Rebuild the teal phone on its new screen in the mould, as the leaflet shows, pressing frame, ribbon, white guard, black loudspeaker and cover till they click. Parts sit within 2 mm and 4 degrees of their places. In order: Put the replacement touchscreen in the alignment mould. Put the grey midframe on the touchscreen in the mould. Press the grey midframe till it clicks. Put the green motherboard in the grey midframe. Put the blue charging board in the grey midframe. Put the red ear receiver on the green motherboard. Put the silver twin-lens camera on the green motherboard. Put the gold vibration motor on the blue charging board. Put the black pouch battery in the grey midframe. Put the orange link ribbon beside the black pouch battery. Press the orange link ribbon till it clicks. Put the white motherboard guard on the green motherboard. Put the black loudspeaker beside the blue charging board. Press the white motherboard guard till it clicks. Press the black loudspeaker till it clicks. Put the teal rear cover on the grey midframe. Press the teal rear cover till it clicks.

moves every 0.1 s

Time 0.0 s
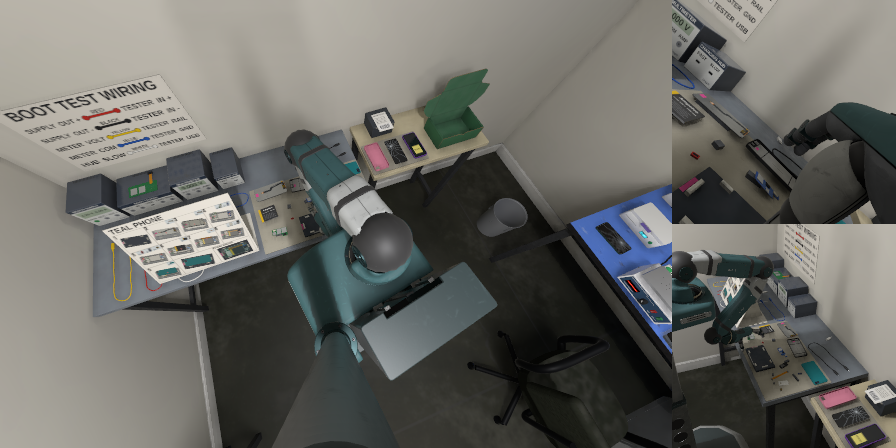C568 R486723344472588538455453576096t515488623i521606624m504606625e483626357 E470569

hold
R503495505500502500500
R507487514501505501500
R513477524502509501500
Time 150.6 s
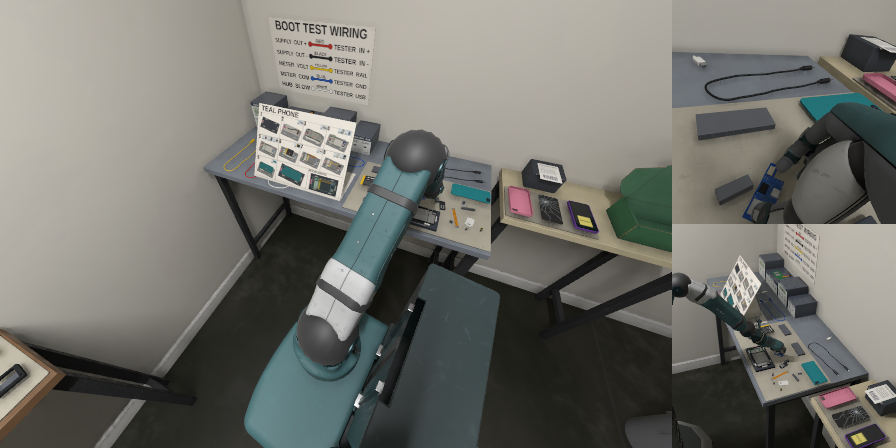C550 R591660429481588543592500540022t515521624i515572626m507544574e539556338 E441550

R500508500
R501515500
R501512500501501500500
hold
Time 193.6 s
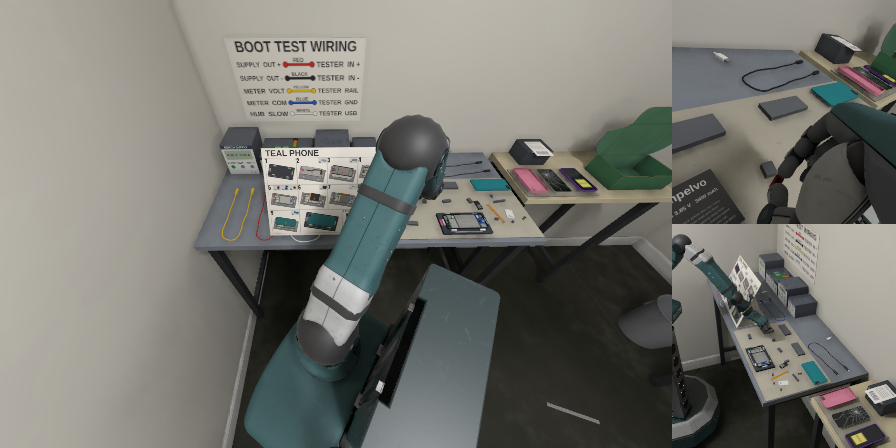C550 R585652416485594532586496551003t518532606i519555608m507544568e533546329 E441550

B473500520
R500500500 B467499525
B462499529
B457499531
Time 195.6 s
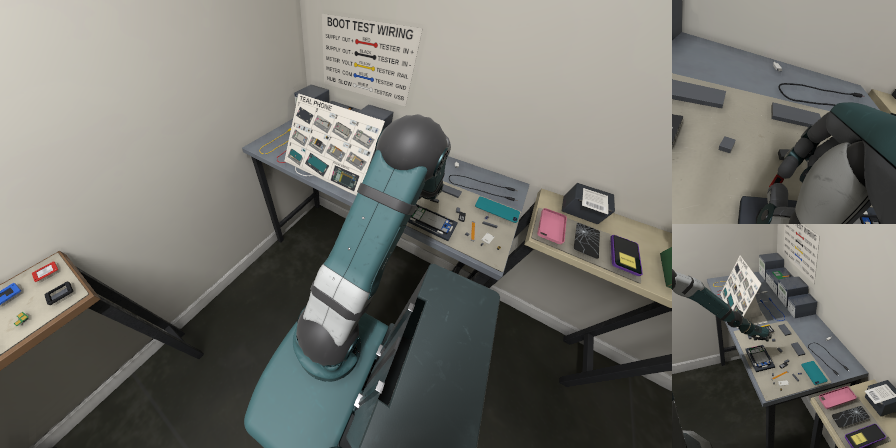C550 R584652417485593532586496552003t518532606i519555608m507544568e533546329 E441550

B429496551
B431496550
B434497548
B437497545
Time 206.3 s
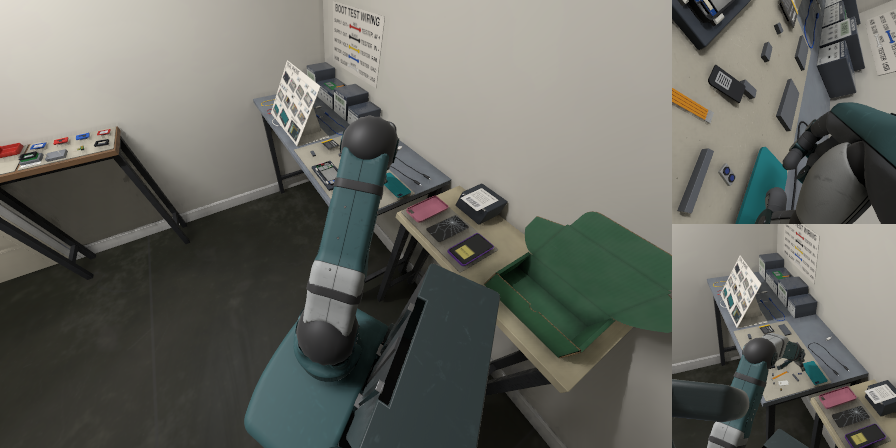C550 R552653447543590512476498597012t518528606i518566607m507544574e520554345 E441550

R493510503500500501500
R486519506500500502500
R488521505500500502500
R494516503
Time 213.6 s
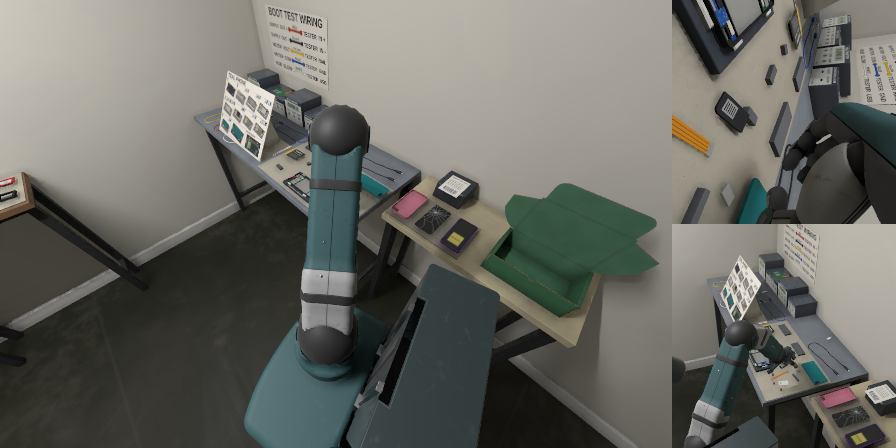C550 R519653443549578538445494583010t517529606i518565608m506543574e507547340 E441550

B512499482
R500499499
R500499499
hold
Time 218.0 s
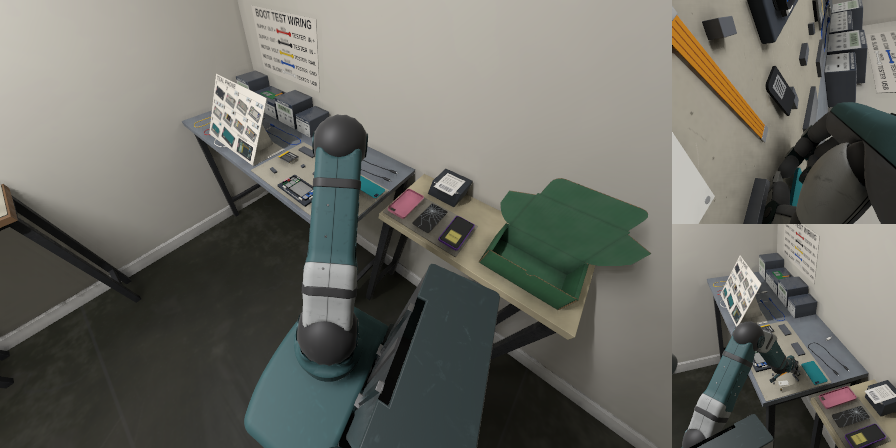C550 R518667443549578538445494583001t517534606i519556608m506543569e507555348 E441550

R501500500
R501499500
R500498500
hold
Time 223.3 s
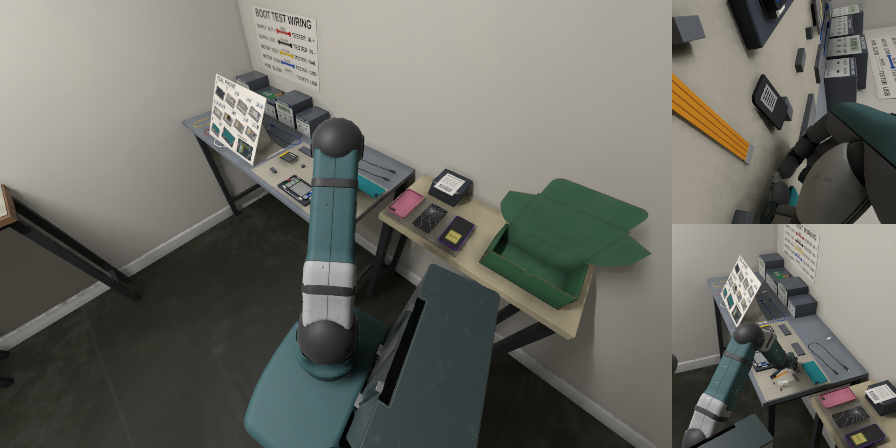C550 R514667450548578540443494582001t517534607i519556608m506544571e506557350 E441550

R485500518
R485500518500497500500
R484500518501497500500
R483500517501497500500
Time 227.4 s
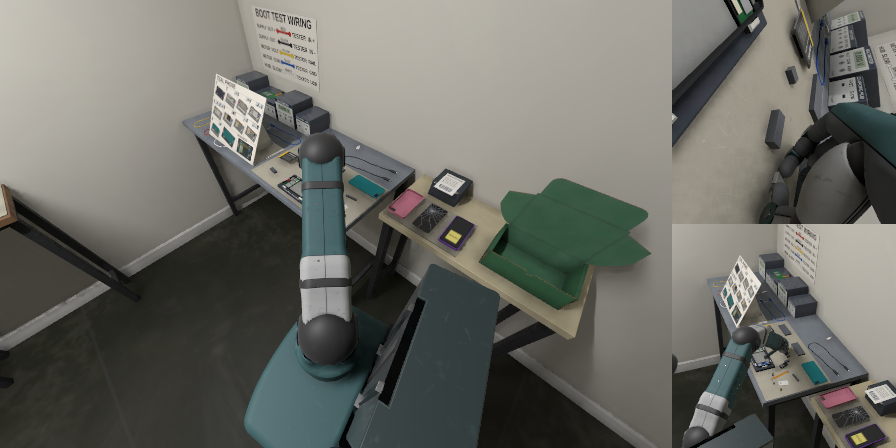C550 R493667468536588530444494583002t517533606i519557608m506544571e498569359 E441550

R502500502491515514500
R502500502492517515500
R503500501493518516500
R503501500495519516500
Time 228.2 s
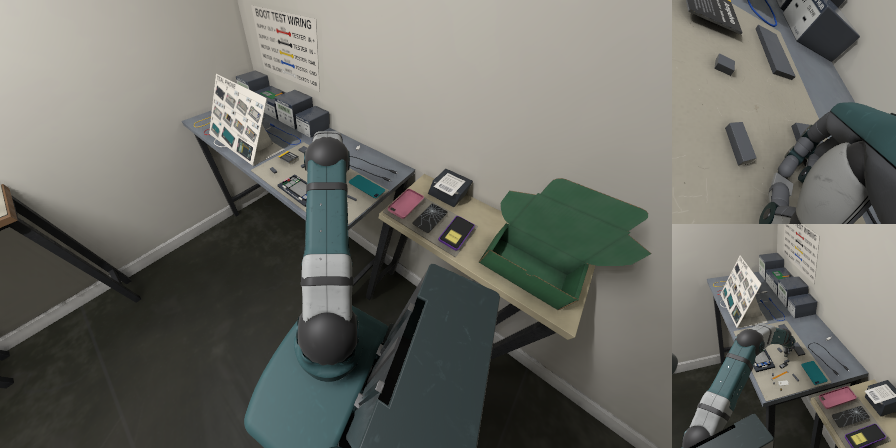C550 R493668467498600504500496600002t517533606i519557608m506544571e501572360 E441550

R503500499501521517500
R502500499503520516500
R502501498504520516500
R502501498505519516500
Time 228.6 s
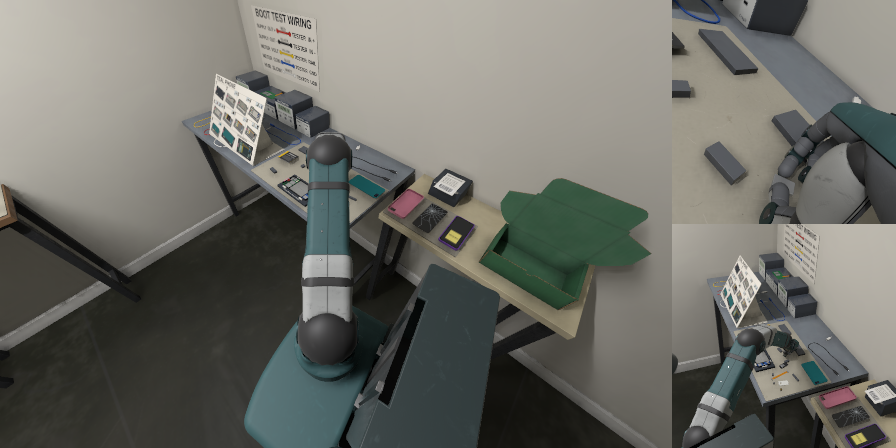C550 R493668467476596511531497595002t517533606i519557608m506544571e502571360 E441550

R502501498506517516500
R501501498508516515500
R501501498509514514500
R501501498508512513500
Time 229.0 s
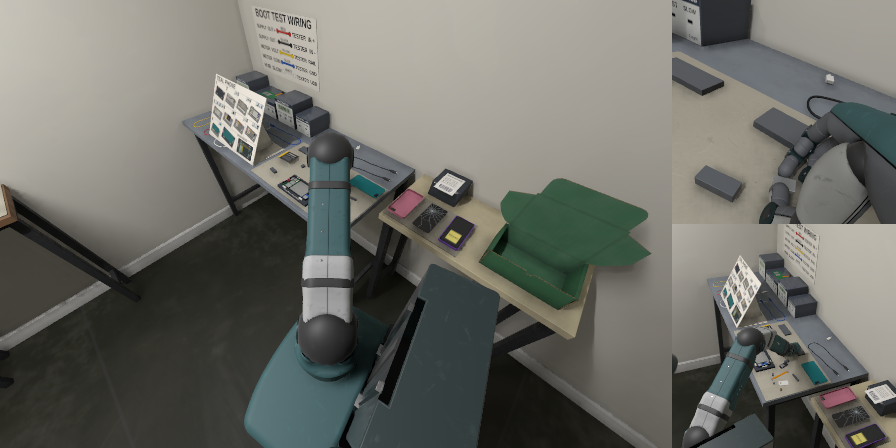C550 R493668467459587529554497584002t517533606i519557608m506544571e502569358 E441550

R501501499507510511500
R501501499507508509500
R501501499506506507500
R500500499504504505500
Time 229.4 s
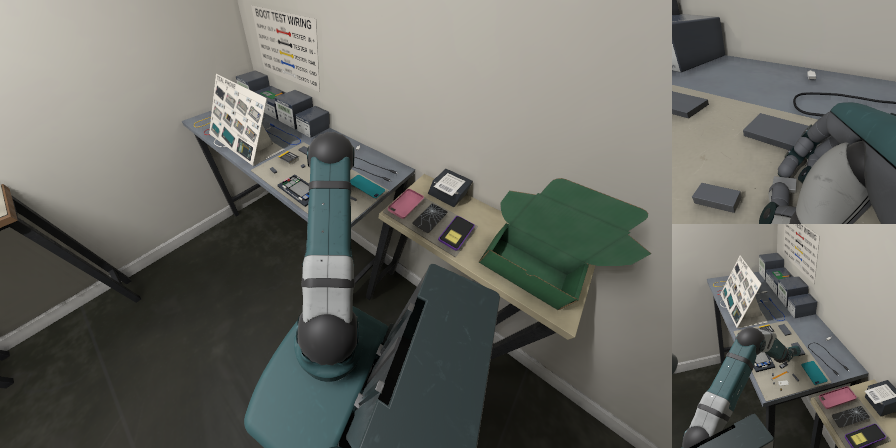C550 R493668467452577542564498577002t517533606i519557608m506544571e503569358 E441550

R500500500502502503500
hold
hold
hold
Rt500496500i499504500
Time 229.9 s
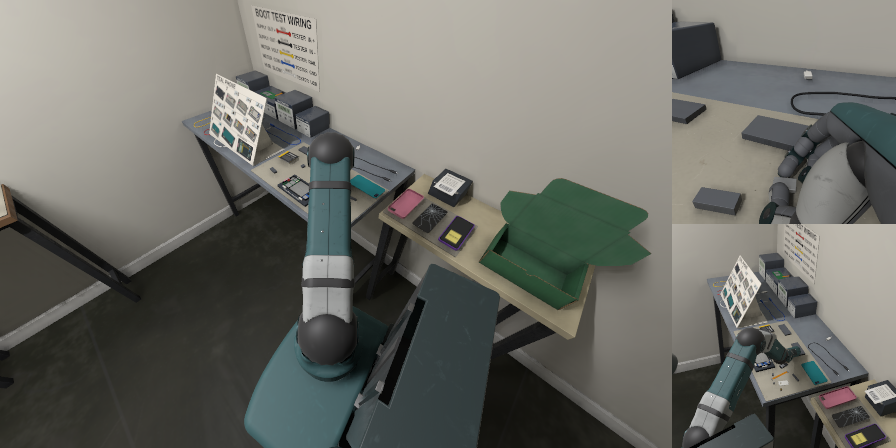C550 R493668467451575545566498575002t517533606i519557608m506544571e503569359 E441550

hold
Rt500498500i499505500
Rt500501500m500500502
hold
hold
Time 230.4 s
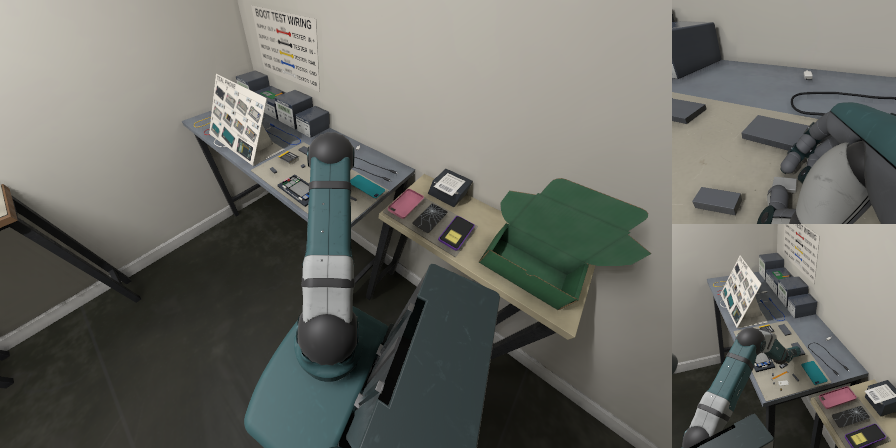C550 R493668467451575545566498575007t517531606i518562608m506544573e503569358 E441550

R501500498t500501500
R503500497i500500499m500500501
R503500497
R503500498500500500500
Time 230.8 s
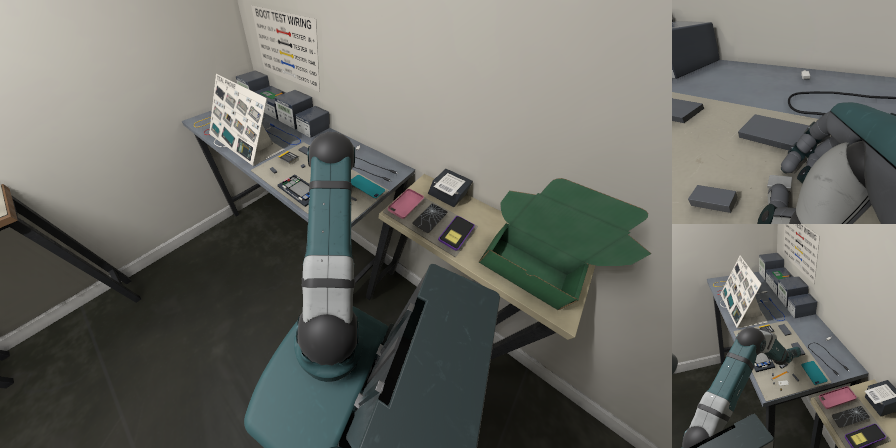C550 R494668466451575545566498575006t517532606i518562608m506544573e503568358 E441550

hold
R501500499
hold
hold
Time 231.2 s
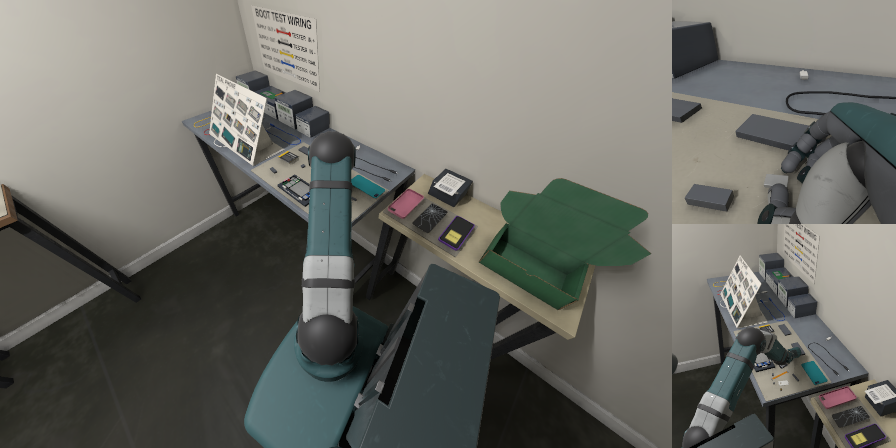C550 R495668466451575545566498575006t517532606i518562608m506543574e503568358 E441550

Rt500505500i500495500m500500501
hold
Rt500504500
Ri501495500
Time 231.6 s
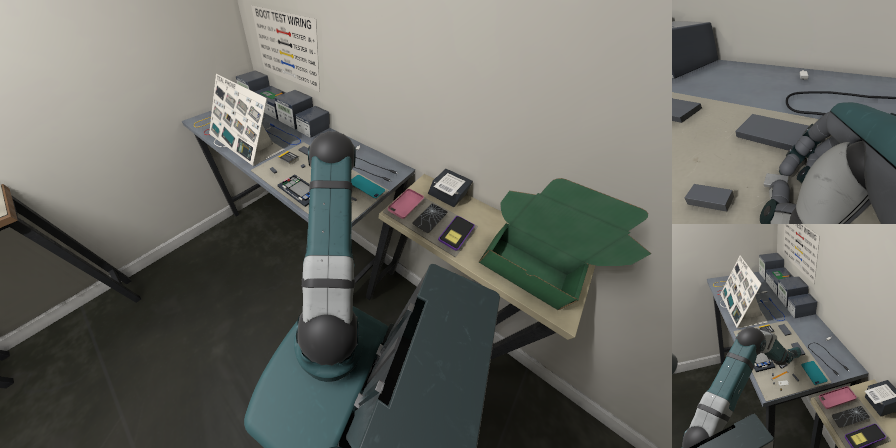C550 R495668466451575545566498575000t518535607i518559608m506543574e503568358 E441550

Rt500498499i500499499
Rt500499499i500498499m500500498
Rt500501499i500498499m500500497
Rm500500497
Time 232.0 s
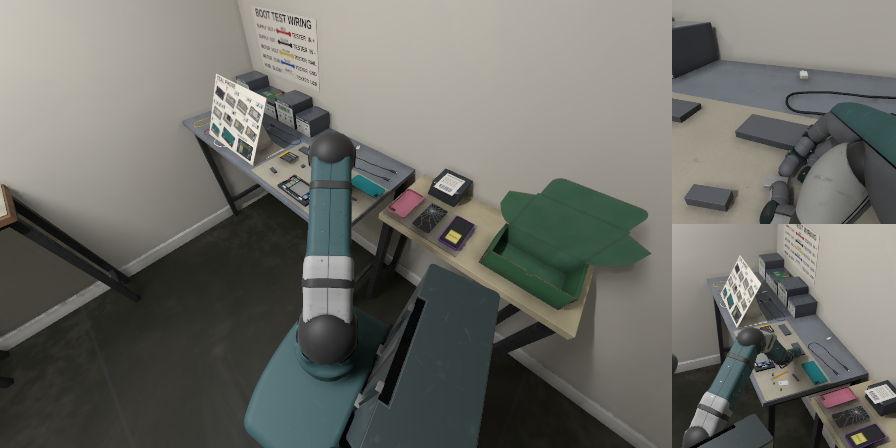C550 R495668466451575545566498575001t518534606i518557608m506543572e503568358 E441550

Ri500498499m500500497
Rt500502499i500497499m500500497
hold
hold
hold
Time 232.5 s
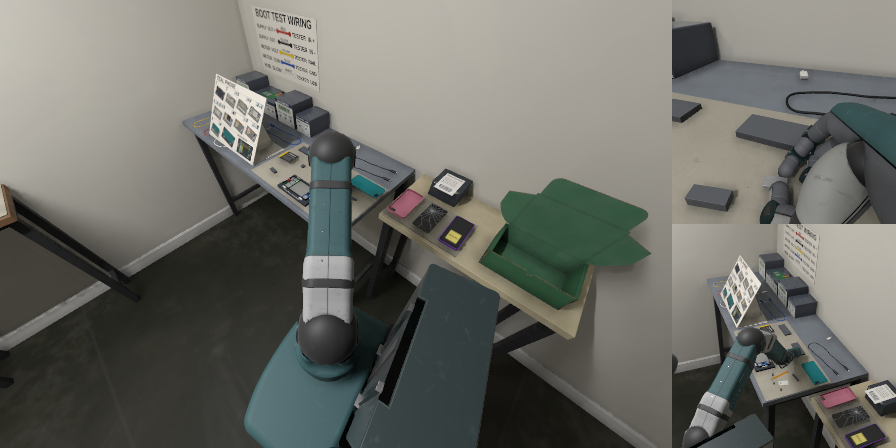C550 R495668466451575545566498575001t518534606i518557608m507543569e503568358 E441550

R500499500
R500498500
R500497500
R500497500
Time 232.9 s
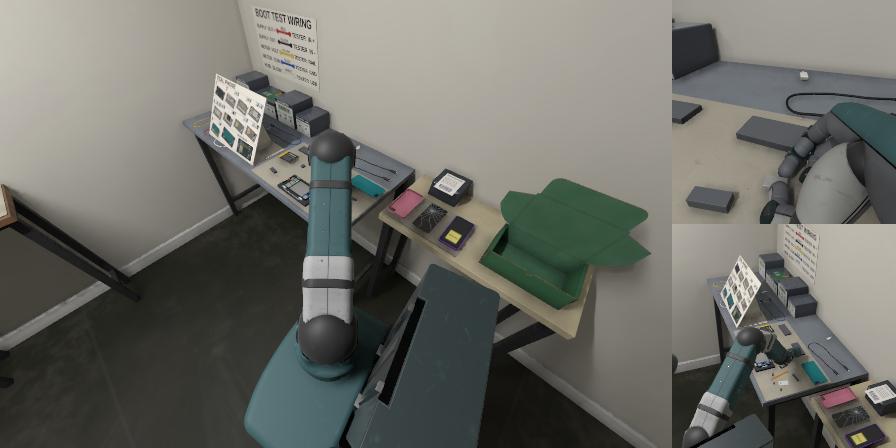C550 R495667466451575545566498575001t518534606i518557608m507543569e503567358 E441550

R500497500
hold
hold
hold
R501491501
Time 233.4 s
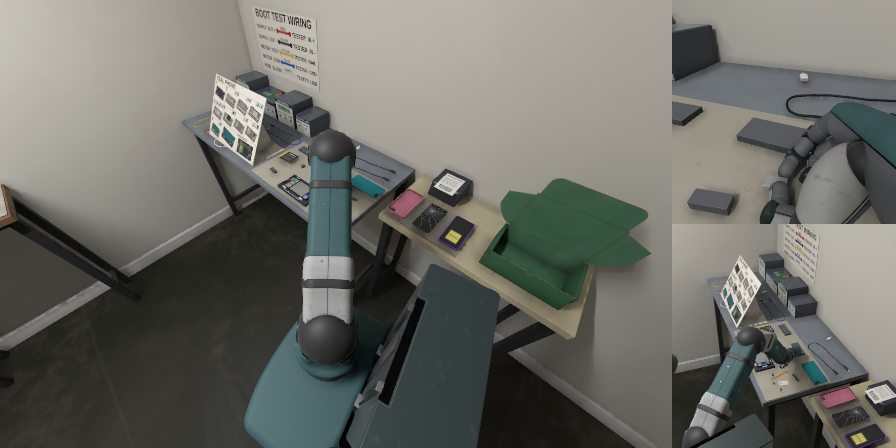C550 R495666466451575545566498575001t518534606i518557608m507543569e503567357 E441550

R501482501501499498500
R502483502501494492500
R502489504501490485500
R502495506502488482500
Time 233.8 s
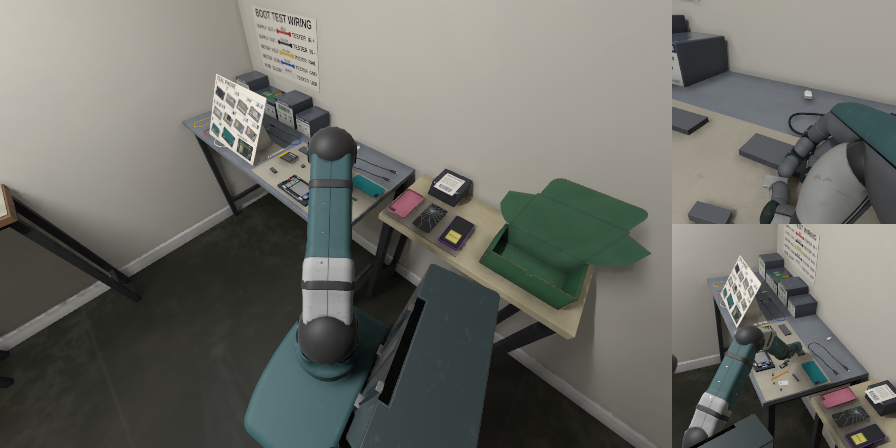C550 R496660467457580542559490580001t518534606i518557608m507543569e503564356 E441550

R502497506502487481500
R502498506501487480500
R502498505501487480500
R502498505502487481500
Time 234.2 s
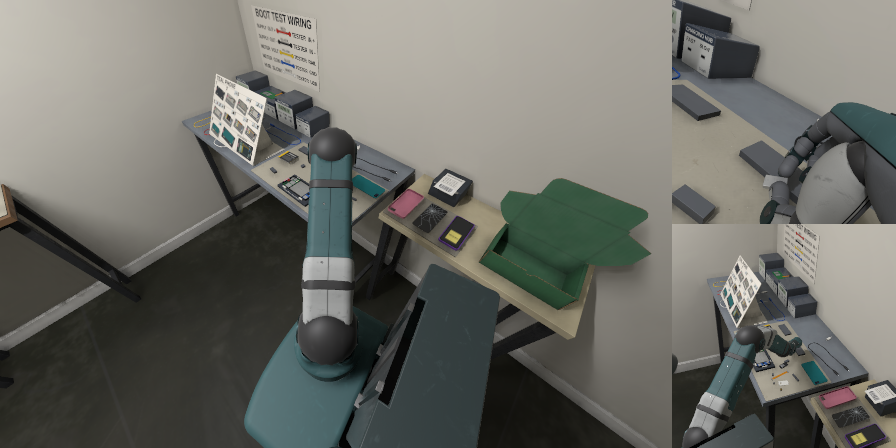C550 R497660469474589537537473589001t518534606i518557608m507543569e503565356 E441550

R501498505502487481500
R501498505502487480500
R502498505502488480500
R502499505502488481500
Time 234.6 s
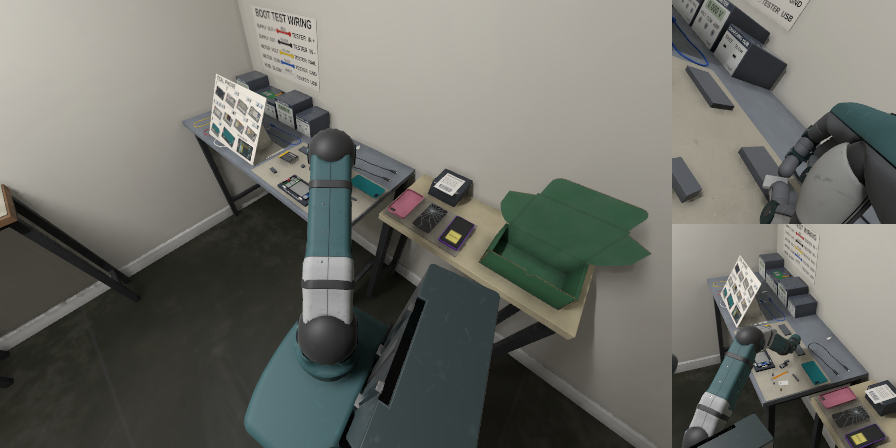C550 R499659471493593537510463593001t518534606i518557608m507543569e503566357 E441550

R502500505502488480500
R502500504501488480500
R502499504501488480500
R501499504502488480500
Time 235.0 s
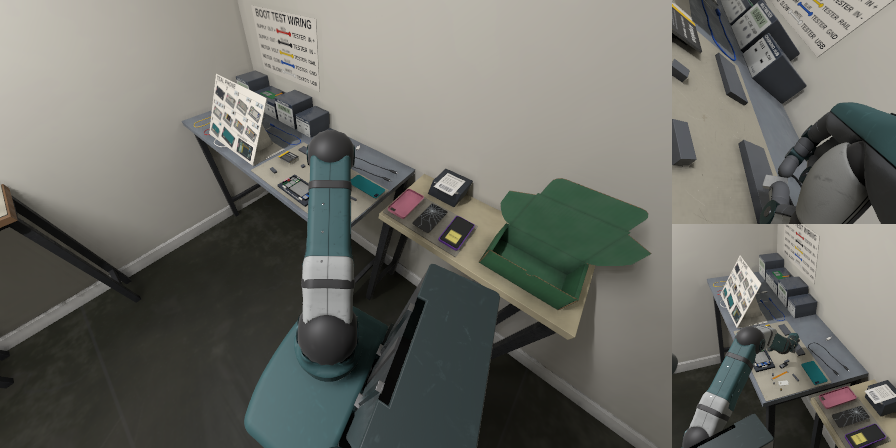C550 R501659474514590540482462591001t518534606i518557608m507543569e503567357 E441550

R501500504502488480500
R502500504502489480500
R503500504502489480500
R502500504502489480500
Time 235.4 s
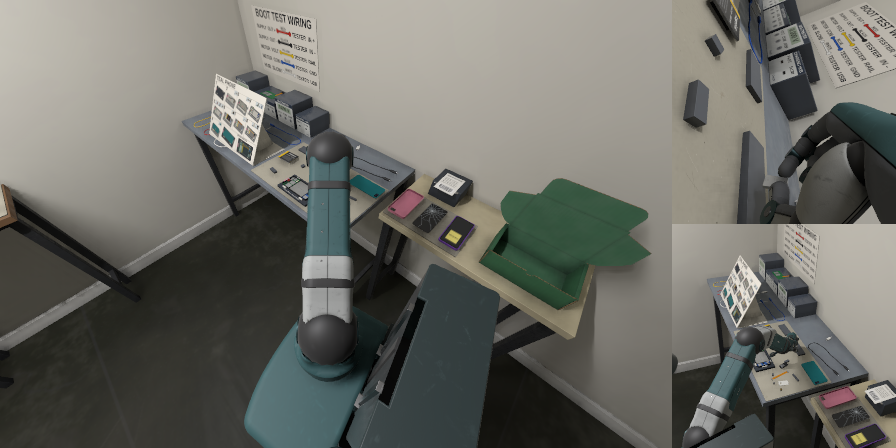C550 R502658476532582547456469584001t518534606i518556608m507543569e502568358 E441550

R502500504502489479500
R503501504502489479500
R503501504502489479500
R503501503502490479500
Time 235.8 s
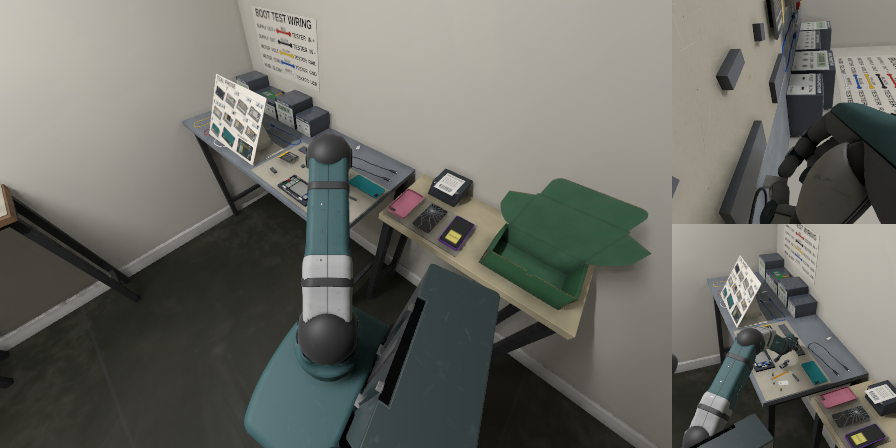C550 R504658478547567557435483574001t518534606i518556608m507543569e501570359 E441550

R503500503502490479500
R504501504502490479500
R504502504502491480500
R504503503502492483500
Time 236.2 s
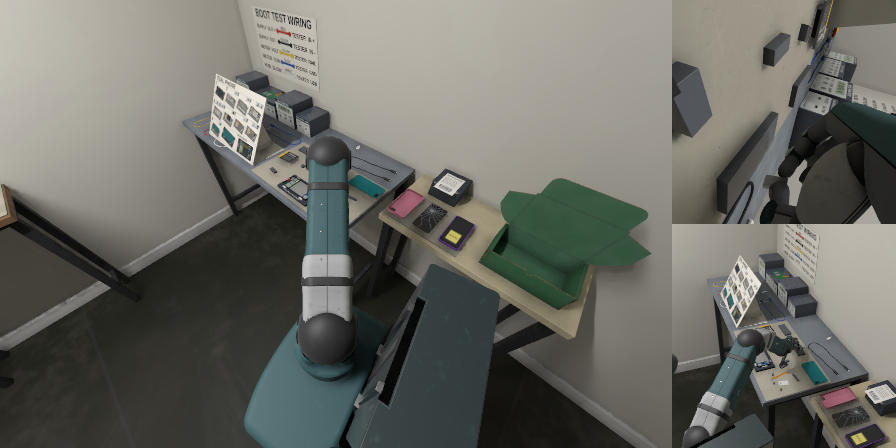C550 R506658480556549566423503563001t518534606i518556608m507543569e501572360 E441550

R503504502502494487500
R502507501501497492500
R501509500
R500508500
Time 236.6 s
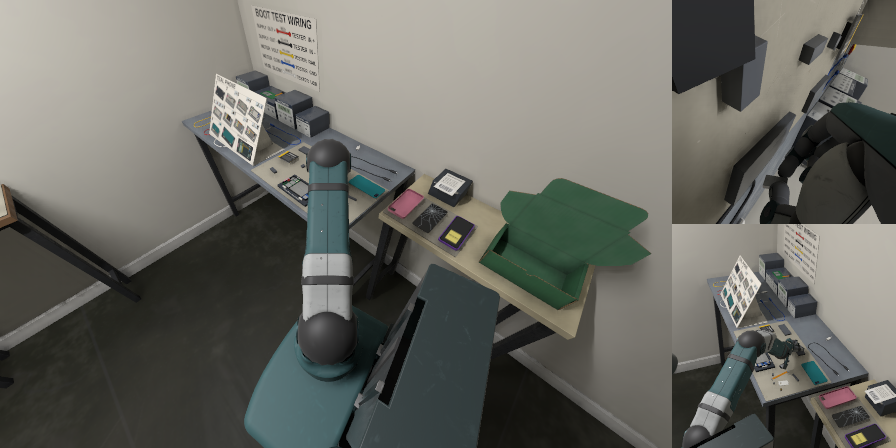C550 R507660481558540571420513559001t518534606i518556608m507543569e501575362 E441550

R500505500
hold
hold
hold
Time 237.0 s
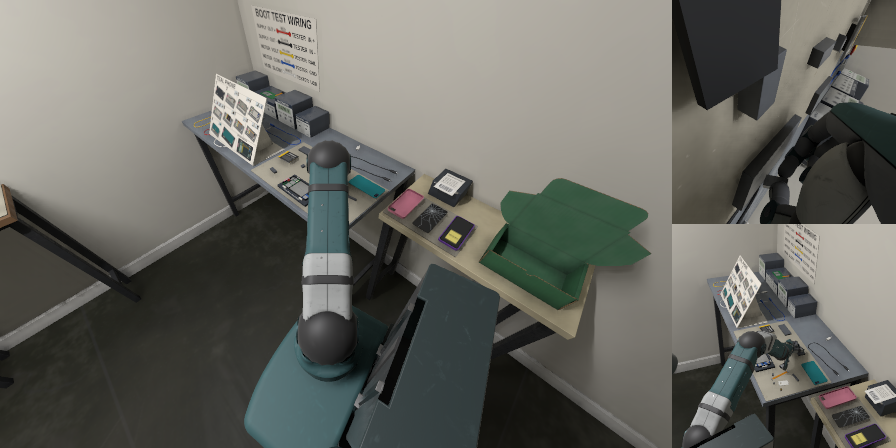C550 R507662481558540571420512559001t517534606i518556608m507543569e501575362 E441550

R500500500500500500500t500501499i500499499
Rt501500500i500499500
Rt500498500i500502500
Rt500495502i500504500
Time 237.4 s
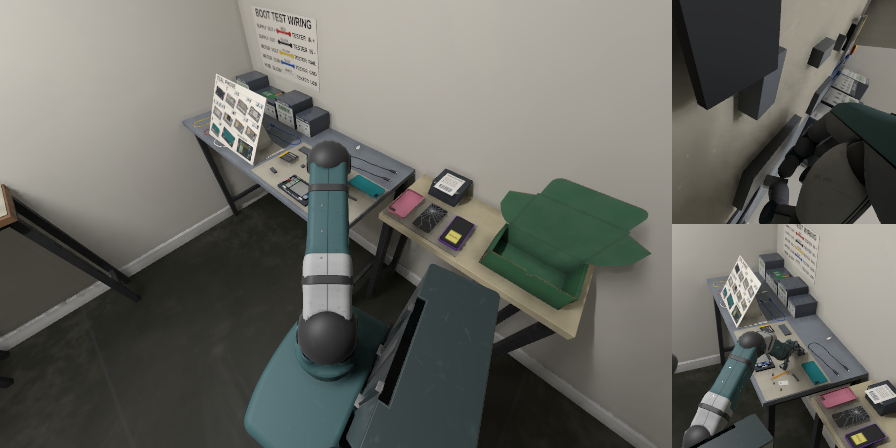C550 R507662481558540571420512559002t518533606i518557608m507543569e501575362 E441550

Rt499490501i499511500m500500501
Rt500494501m500500502
Rt500497499m500500504
Rm500500504
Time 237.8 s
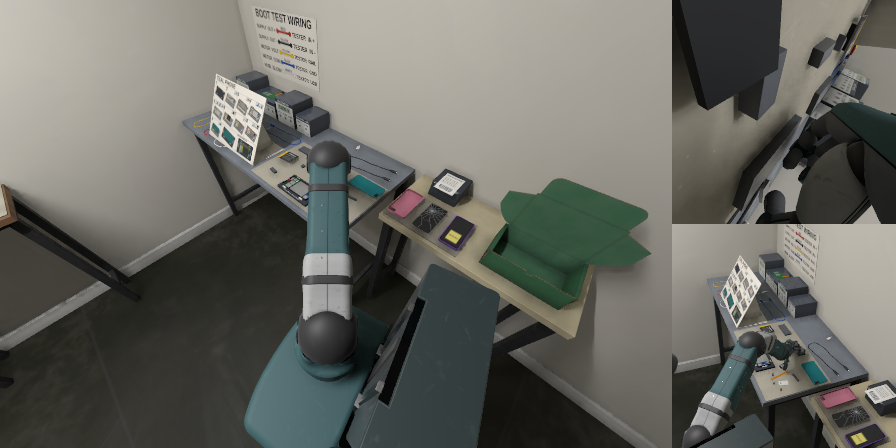C550 R507662481558540571420512559014t517526607i518567608m507543571e501575362 E441550

hold
Rm500500502
hold
hold
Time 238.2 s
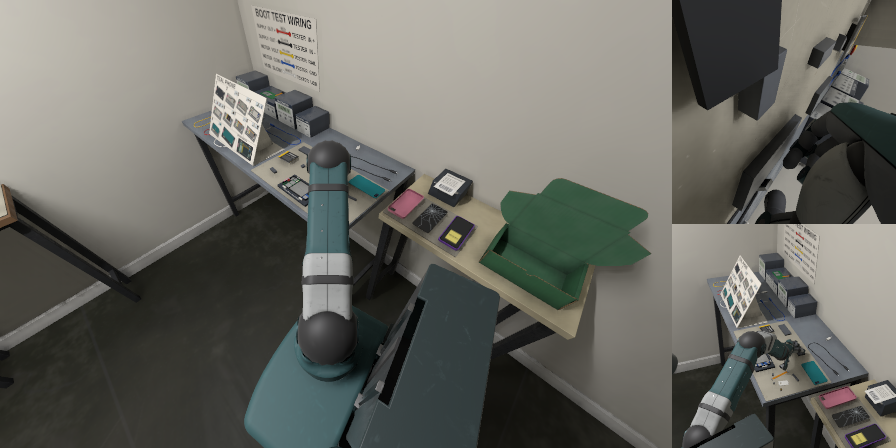C550 R507662481558540571420512559014t518526607i517568608m507543574e501575362 E441550

hold
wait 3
R499489499500501503500
R500479499499503507500
R500479499498508518500
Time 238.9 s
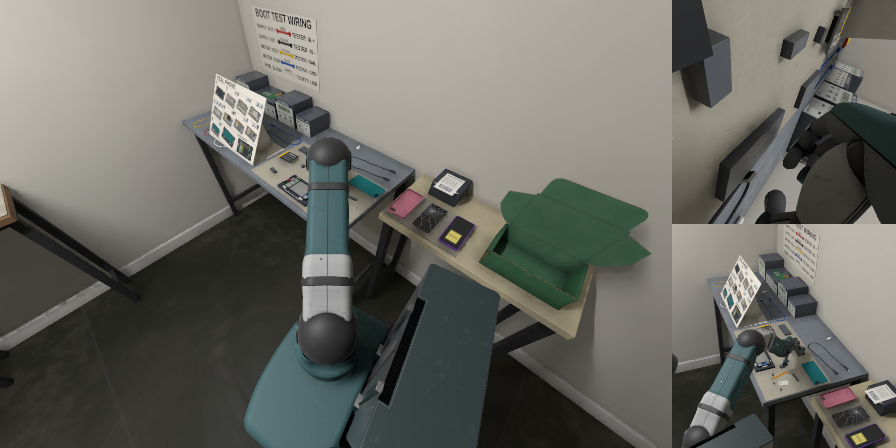C550 R507656480557546568422507562014t518526607i517568608m507543574e501572361 E441550

R501487500497514528500
R501491500496516532500
R501491500496517533500
R501490500496518533500
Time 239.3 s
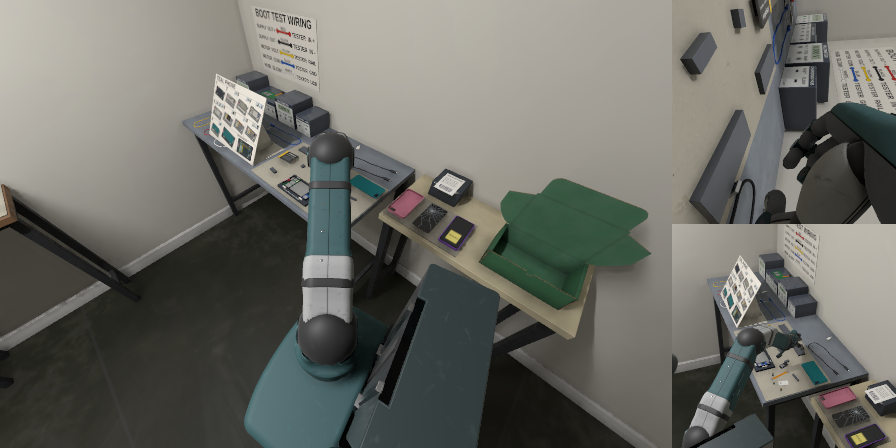C550 R506653480543574552443478579014t517526607i517568608m507543574e503569359 E441550

R501492499497519533500
R502493499497519532500
R502492499497519532500
R502492499497520531500
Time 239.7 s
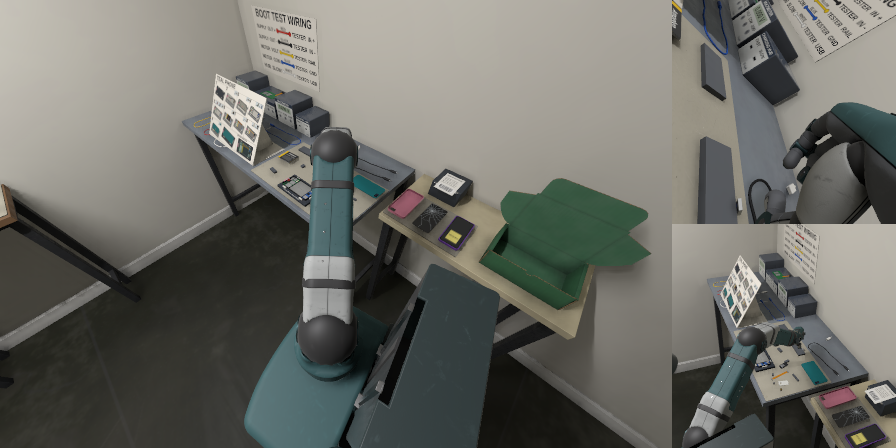C550 R506651479516591538483464592014t517526607i517568608m507543574e504567357 E441550

R503494498498519529500
R502496498499515522500
R502497499499510515500
R501498500499505508500
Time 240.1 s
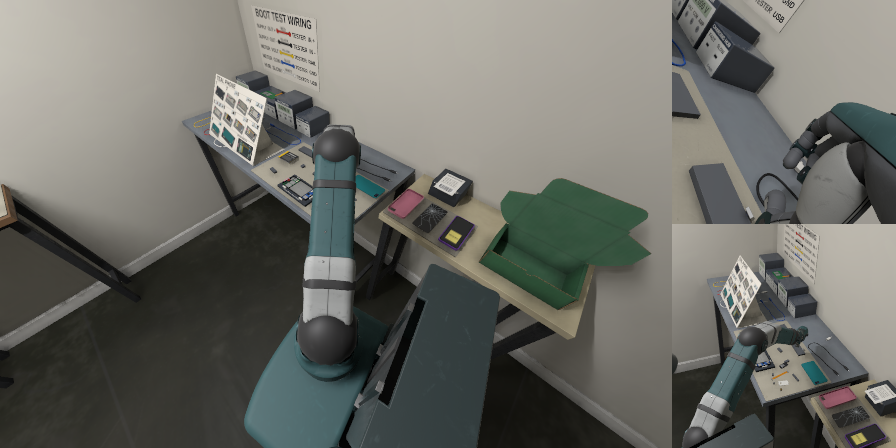C550 R506649478496594535511466593014t517526607i517568608m507543574e506566357 E441550

hold
R500500500500500500500
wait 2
Rt513507502i499508503m499501506
Rt536524500i500534509m498510531
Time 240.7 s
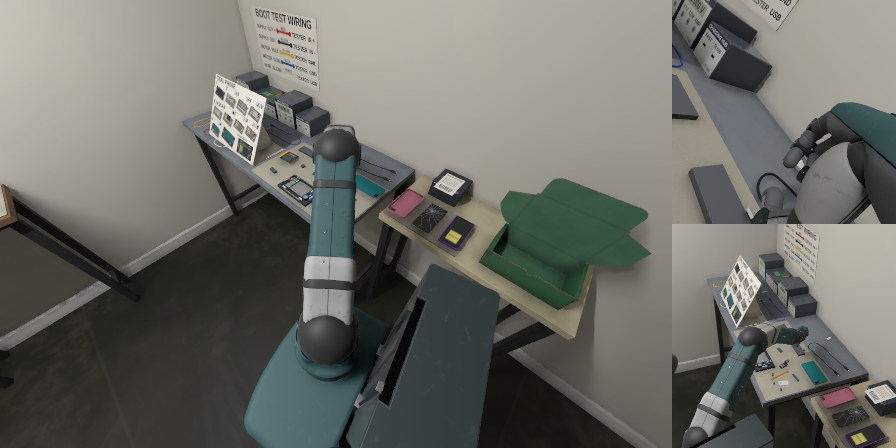C550 R506649478495594534512466593014t525529608i517572611m506543578e506566357 E441550

Rt546543489i502558501m497552551
Rt535555475i508561487m498596530
Rt508556467i509541480m500595498
Rt492540473i507518486m501557480
